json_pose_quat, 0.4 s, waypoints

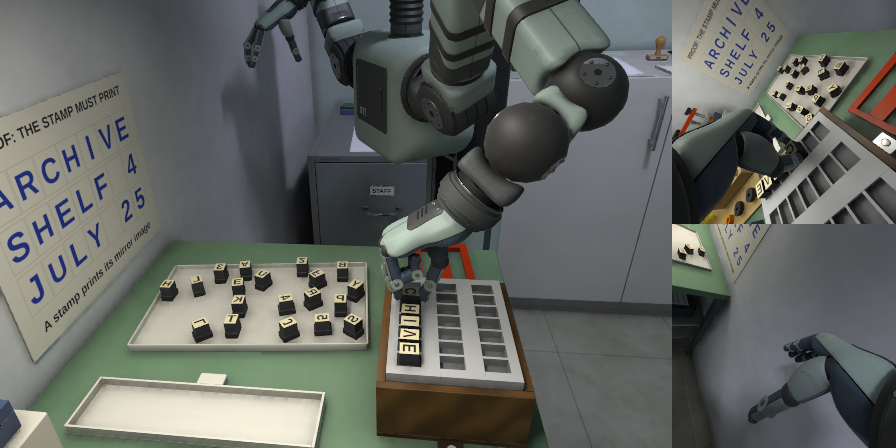R 282 -139 251, 0 0 -100, 100 0 0, 81, tips 13 -10 103, 18 89 104, 3 90 105, -11 90 102. L 321 514 100, 1 1 -100, -85 52 0, 6, tips 13 -26 104, 13 -52 105, 6 -37 53, -9 -36 47. Base. Camera 547 906 425, -30 -83 -47, -93 37 -5
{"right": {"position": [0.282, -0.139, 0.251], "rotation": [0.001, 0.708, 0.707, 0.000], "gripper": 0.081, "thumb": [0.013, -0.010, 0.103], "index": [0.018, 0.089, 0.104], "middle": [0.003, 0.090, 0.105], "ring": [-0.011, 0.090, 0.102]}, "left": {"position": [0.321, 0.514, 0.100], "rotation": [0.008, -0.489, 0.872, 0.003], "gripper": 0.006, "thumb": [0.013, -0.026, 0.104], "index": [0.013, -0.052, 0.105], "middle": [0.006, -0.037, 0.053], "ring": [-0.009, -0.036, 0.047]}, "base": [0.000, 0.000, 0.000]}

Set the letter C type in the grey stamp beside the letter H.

{"right": {"position": [0.283, -0.139, 0.251], "rotation": [0.000, 0.707, 0.707, 0.000]}, "left": {"position": [0.321, 0.514, 0.090], "rotation": [0.007, -0.490, 0.872, 0.002], "gripper": 0.000, "thumb": [0.017, -0.053, 0.093], "index": [0.019, -0.025, 0.092], "ring": [-0.009, -0.036, 0.048]}, "base": [-0.001, 0.000, 0.000]}
